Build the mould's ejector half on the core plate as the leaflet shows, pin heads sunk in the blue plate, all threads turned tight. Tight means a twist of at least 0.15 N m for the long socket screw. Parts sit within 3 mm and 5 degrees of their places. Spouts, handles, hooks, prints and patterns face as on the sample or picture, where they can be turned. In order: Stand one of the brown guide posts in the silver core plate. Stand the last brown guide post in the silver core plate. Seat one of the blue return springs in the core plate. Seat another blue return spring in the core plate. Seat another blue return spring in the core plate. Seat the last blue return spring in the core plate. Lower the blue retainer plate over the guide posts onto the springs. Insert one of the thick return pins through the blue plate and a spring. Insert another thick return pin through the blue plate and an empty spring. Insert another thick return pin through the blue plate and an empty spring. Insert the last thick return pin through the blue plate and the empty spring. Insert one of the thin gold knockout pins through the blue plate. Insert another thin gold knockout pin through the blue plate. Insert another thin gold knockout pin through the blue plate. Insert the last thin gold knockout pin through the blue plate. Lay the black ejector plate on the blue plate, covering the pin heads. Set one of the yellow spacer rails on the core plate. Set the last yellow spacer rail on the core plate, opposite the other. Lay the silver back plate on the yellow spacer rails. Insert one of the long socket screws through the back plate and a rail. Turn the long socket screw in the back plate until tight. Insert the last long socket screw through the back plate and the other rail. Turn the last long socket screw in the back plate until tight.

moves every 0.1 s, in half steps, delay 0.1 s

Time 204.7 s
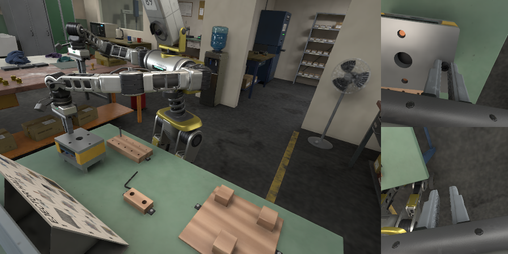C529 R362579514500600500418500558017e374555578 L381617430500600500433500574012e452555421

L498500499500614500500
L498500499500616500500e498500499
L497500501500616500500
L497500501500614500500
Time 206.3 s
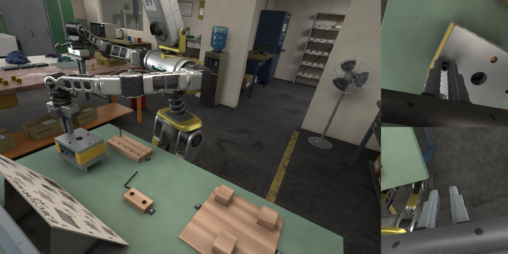C529 R362579514500600500418500558017e374555578 L380618430500600500596500470012e452557421

L501500503500592500500
L501500503500612500500e502496496
L501500503500614500500
L501500503501616498500
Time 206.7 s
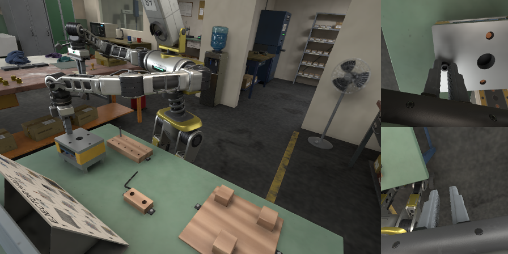C529 R362579514500600500418500558017e374555578 L380618430500600499552500414012e452557421

L501500503501600498510
L502500501500524500506
L502500501500440500500e501494498
L501500498500394500500
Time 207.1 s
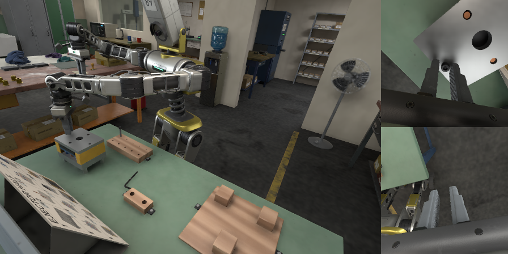C529 R362579514500600500418500558017e374555578 L380618430500600500533500406018e452557421

L499500497500386500500
L500500500500386500500
L500500500500386500500e497494501
L500500500500384500500
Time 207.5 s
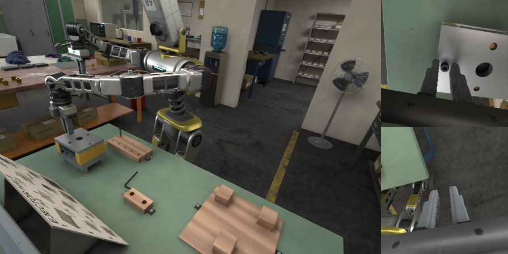C529 R362579514500600500418500558017e374555578 L380618430500600500592500461018e452557421

L500500500500384500500
L500502500500386500500
L500500500500386500500e500496500
L500500500500386500500
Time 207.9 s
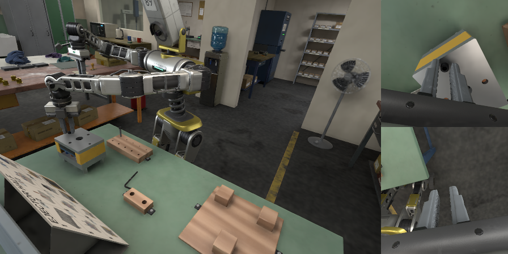C529 R362579514500600500418500558017e374555578 L380618430500600500590500543018e452557421

L500498500500386500500
L500502500500386500500
L500500500500386500500e501494498
L500500500500386500500
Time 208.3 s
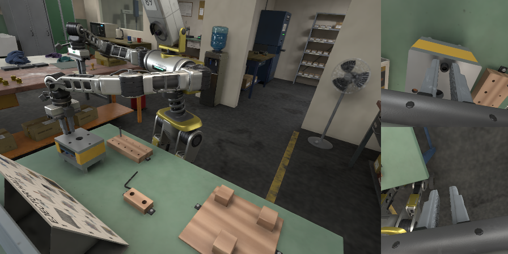C529 R362579514500600500418500558017e374555578 L380618430500600500529500596018e452557421

L500498500500386500500
L500500500500386500500e501498498
L500500500500386500500
L500500500500386500500
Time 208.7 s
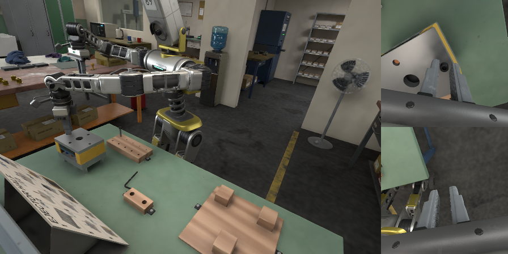C529 R362579514500600500418500558017e374554578 L380618430500600500440500580018e452556421

Re502500501 L500502500500386500500e501494498
L500500500500384500500
L500498500500386500500
L500500500500386500500
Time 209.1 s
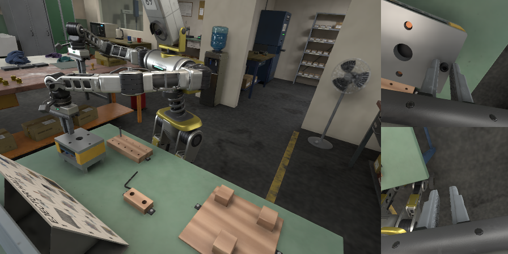C529 R362579514500600500418500558017e374554578 L380618430500600500402500520018e451555421

L500500500500386500500
Re501500498 L500500500500386500500e500490500
L500500500500386500500
L500500500499386502500
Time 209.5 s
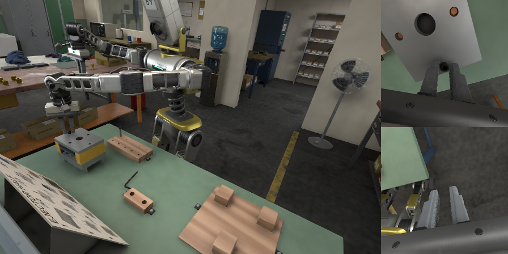C529 R362579514500600500418500558017e374554578 L380618430500600500419500441018e451554421

L500500500500400500482
L500500500500478500500e499496502
L500500500500562500500
L500502500500606500500
